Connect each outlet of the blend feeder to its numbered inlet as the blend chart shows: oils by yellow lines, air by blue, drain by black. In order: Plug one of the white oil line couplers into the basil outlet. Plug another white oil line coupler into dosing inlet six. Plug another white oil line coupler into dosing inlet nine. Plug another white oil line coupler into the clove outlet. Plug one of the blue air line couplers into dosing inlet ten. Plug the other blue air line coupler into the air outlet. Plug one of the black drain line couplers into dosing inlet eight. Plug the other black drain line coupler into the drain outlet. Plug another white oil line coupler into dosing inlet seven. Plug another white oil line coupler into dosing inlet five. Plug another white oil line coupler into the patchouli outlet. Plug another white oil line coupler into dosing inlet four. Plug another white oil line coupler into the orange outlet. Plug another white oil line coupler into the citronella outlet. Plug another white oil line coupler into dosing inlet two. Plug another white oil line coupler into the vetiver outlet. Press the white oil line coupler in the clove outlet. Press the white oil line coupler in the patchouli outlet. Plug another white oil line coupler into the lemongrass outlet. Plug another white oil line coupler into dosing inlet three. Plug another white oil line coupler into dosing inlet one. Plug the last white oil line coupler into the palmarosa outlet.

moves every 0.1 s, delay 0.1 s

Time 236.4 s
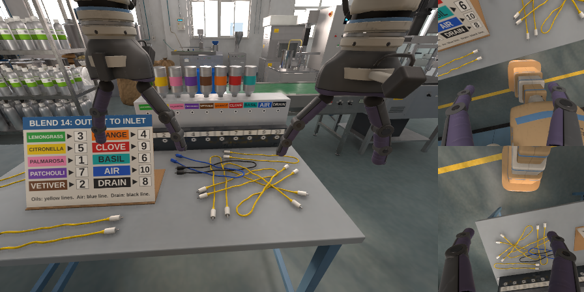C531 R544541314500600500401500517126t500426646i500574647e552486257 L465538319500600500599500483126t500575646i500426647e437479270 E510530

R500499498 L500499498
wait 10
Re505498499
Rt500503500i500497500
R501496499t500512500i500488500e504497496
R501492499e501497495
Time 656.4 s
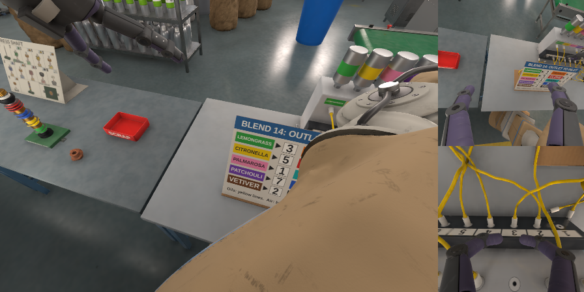C553 R635624355508597522405501531026t500479630i500521630e612515303 L465538324533582548594475478126t500575646i500426647e428487231 E455552

R460467519
R451482521500499501500
R446492522
R444498521
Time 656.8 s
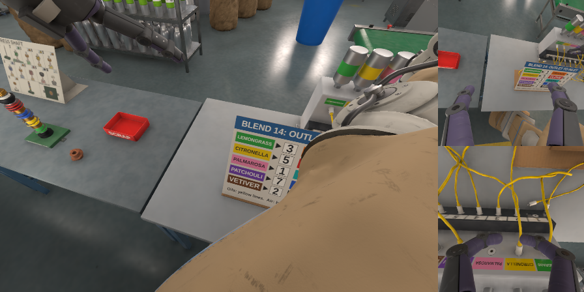C553 R621610362507598520404500529026t500479630i500521630e607505305 L465539324533582548594475478126t500575646i500426647e428487231 E455552

R444501521
R445502521
R447504520
R448511519
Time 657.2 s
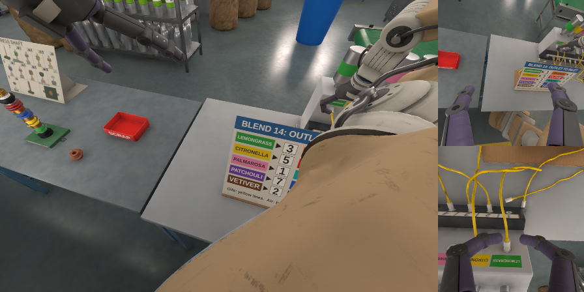C553 R597611372506598520404500529026t500479630i500521630e604507315 L465538324533582548594475478126t500575646i500426647e428487231 E455552

R455525517502500499500
R464538514504500499500
R477549508505499499500
R490554502506498499500
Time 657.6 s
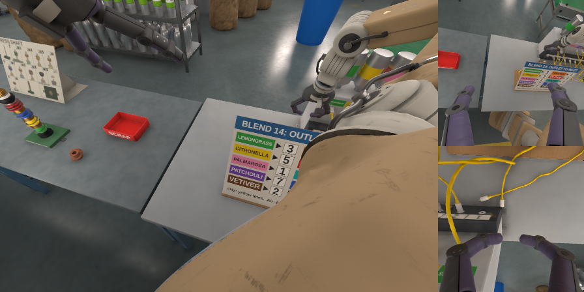C553 R579621379507597522404500529026t500479630i500521630e600519329 L465538324533581548594475478126t500575646i500426647e428486231 E455552

R503555497506498499500
R515553492506498498500
R529546487506499498500
R535535485505500499500
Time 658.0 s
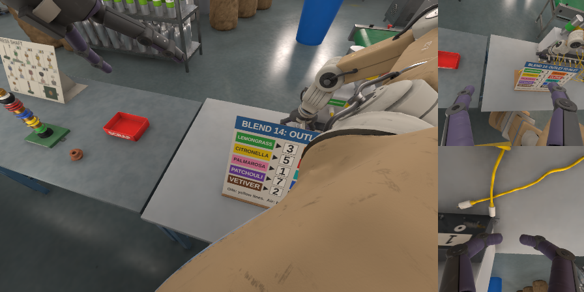C553 R578644380508595529404500527026t500479630i500521630e597533335 L465538323533581548594475478126t500575646i500426647e428486230 E455552

R525517489
R510503495502499500500
hold
hold
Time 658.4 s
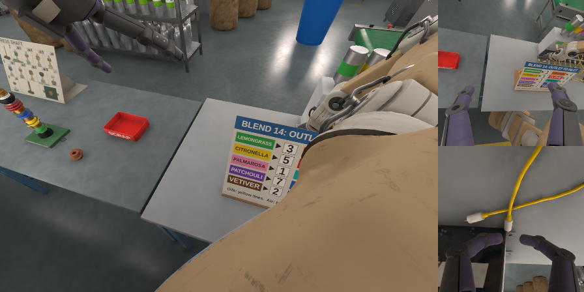C553 R587654376509594533404500527026t500479630i500521630e597536335 L465538323533581548594475478126t500575646i500426647e428486231 E455552

R502512499
R504524499500500499500
R503524499
R501516499
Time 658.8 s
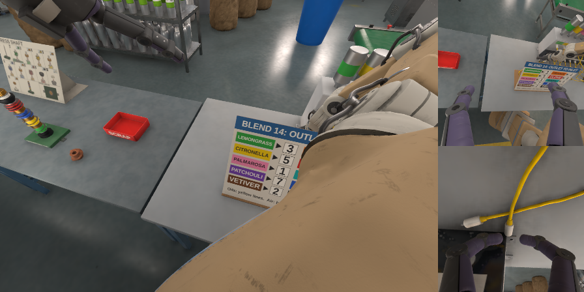C553 R588659376509594533404500526026t500479630i500521630e597540336 L465538323533581548594475478126t500575646i500426647e428486231 E455552

R500508498
R500503498
hold
hold
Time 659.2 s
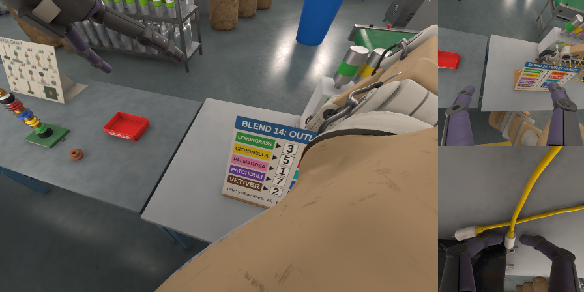C553 R588664376510594533404501526026t500479630i500521630e596545336 L465538323533581548594475478126t500575646i500426647e428486231 E455552

Rt500504500i500495500
hold
hold
Rt500503500i500496500
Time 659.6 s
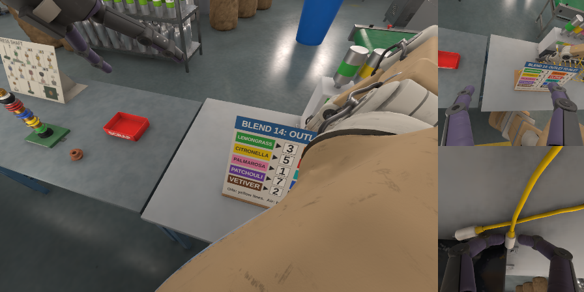C553 R589664376510594533404501526018t500482630i500517630e596545337 L465538324533582548594475478126t500575646i500426647e428486231 E455552

Ri500496500
Rt500503500i500496500
Rt500498500i500500501
Rt500505497i500490495
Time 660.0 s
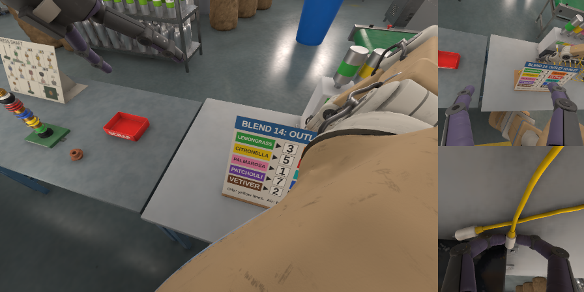C553 R588664376510594533404501526013t500484630i500514630e596545337 L465538323533581548594475478126t500575646i500426647e428486231 E455552

Rt500513492i500480487
Rt500519487i500473479
Rt500514491i500479486
Rt500512494i500483491
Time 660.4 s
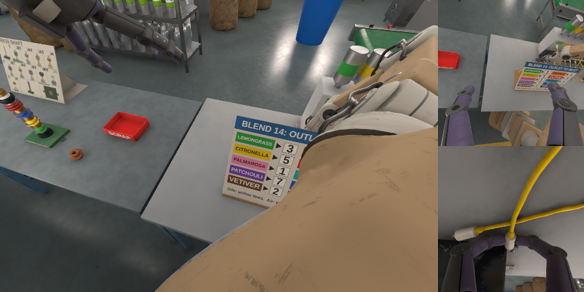C553 R588664376510594533404501526009t500486628i500512628e596545336 L465538323533582548594475478126t500575646i500426647e428486231 E455552

Rt500508497i500488495
hold
hold
R499488492499500495500
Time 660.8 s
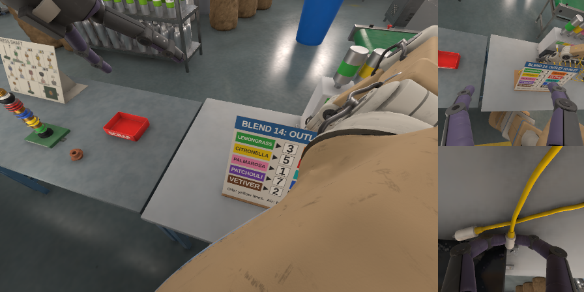C553 R588664376510594533404501526010t500485629i500512630e596545337 L465538323533581548594475478126t500575646i500426647e428486231 E455552

R499478485497500490500
R504475484495500486500t500510495i500486492
R510479486494500483500t500512493i500483490
R515482487494500481500t500513491i500480487
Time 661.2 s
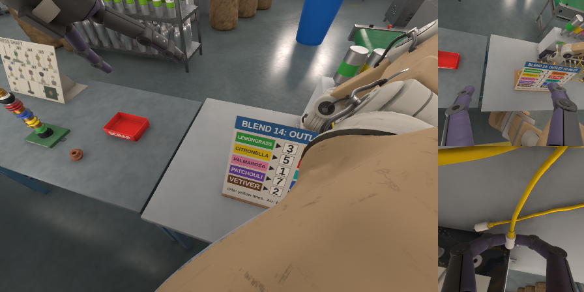C553 R590657371523593529405516526010t500486630i500512630e596541337 L465538323533581548594475478126t500575646i500426647e428486231 E455552

R518485488494500480500t500515490i500478485
R522489492495500482500t500516489i500475482
R525493494495500484500t500518488i500473480
R518496496497500489500
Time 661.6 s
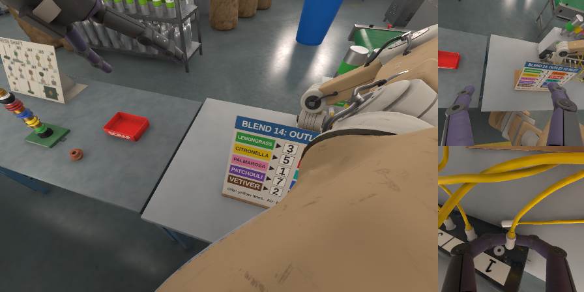C553 R599651367546586522412542523009t500486629i500512629e594545338 L465538323533582548594475478126t500575646i500426647e428486231 E455552

hold
R501498498t500516489i500475482
Rt500513492i500480487
Rt500509494i500485491
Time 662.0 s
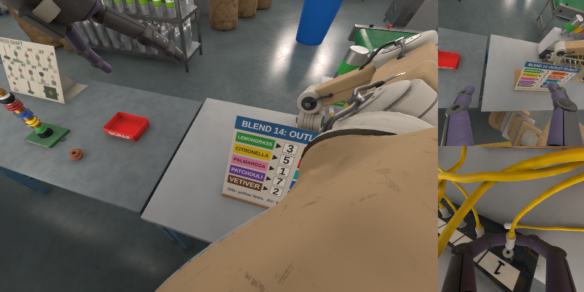C553 R602651367552583520415548522009t500486629i500512629e593548338 L465538323533581548594475478126t500575646i500426647e428486231 E455552

Rt500507496i500487494
Ri500487493
hold
hold
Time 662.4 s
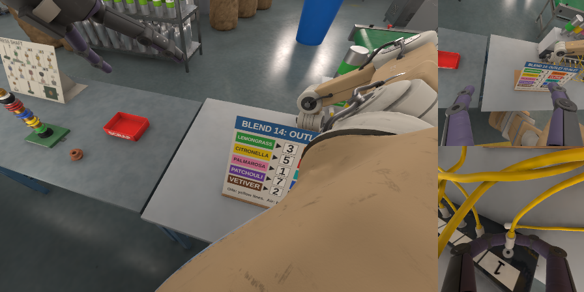C553 R602651367552583520415548522010t500485629i500512630e593548339 L465538323533582548594475478126t500575646i500426647e428486231 E455552

hold
hold
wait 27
R501498500500499500500
R502497503500497500500
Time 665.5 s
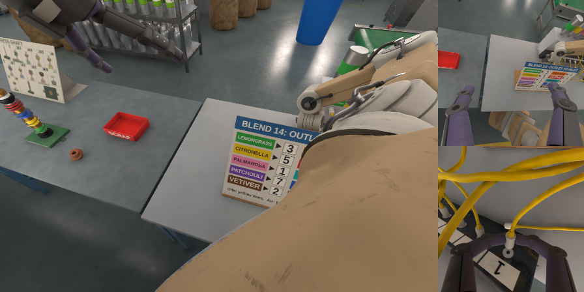C553 R602651367552583520415548522010t500485629i500512630e593548338 L465538323533582548594475478126t500575646i500426647e428486231 E455552

R504497506500496500500
R504498508
R503498508
R501498507
